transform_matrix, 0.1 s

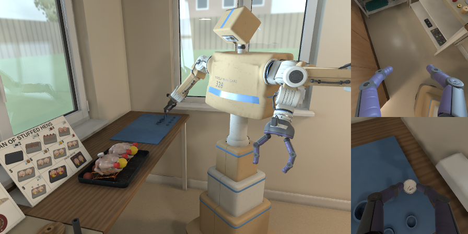R -17 -837 62, 15 -62 -77, -97 -23 0, 24, tips 0 -20 145, 0 21 146. L 360 460 264, 52 18 -84, 33 -95 0, 75, tips 0 46 146, 0 -46 147. Base. Camera 976 865 659, -51 -80 -32, -84 54 -3
right matrix: 0.177 -0.972 0.154 -0.017 -0.747 -0.235 -0.622 -0.837 0.641 -0.005 -0.767 0.062; gripper: 0.024; thumb: 0.000 -0.020 0.145; index: 0.000 0.021 0.146
left matrix: 0.792 0.326 0.517 0.360 0.270 -0.945 0.182 0.460 0.548 -0.004 -0.836 0.264; gripper: 0.075; thumb: 0.000 0.046 0.146; index: 0.000 -0.046 0.147
base: 0.000 0.000 0.000

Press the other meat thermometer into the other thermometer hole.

right matrix: 0.177 -0.972 0.153 -0.017 -0.747 -0.234 -0.623 -0.837 0.641 -0.004 -0.767 0.079; gripper: 0.009; thumb: 0.000 0.002 0.136; index: 0.000 -0.013 0.130
left matrix: 0.791 0.326 0.517 0.359 0.270 -0.945 0.182 0.460 0.548 -0.004 -0.836 0.264; gripper: 0.076; index: 0.000 -0.046 0.146
